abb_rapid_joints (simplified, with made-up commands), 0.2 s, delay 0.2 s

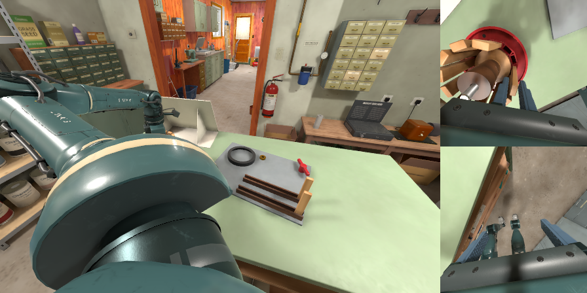R joints 131 42 -125 120 -66 72 -115, 379 -171 1079, 0 0 -100, 0 -100 0, 110. L joints 68 129 -89 93 -76 73 -39, 103 673 995, 0 0 -100, -3 -100 0, 22. Torso joints 445. Base. Head 63 35. Camera 70 78 1389, 37 72 -58, 89 -46 0
T_ROB_R: MoveAbsJ [131.2,41.9,-125.0,119.7,-65.8,72.3,-115.4], v10, fine, tool0;
T_ROB_R: g_MoveTo 110.0;
T_ROB_L: MoveAbsJ [67.5,128.6,-89.1,93.3,-76.5,72.9,-38.8], v10, fine, tool0;
T_ROB_L: g_MoveTo 21.8;
Set_torso [444.8];
Set_base [0.0,0.0,0.0];
Set_head [62.7,35.4];

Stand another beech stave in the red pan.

T_ROB_L: MoveAbsJ [67.0,129.0,-87.6,93.4,-76.1,74.0,-38.8], v50, fine, tool0;
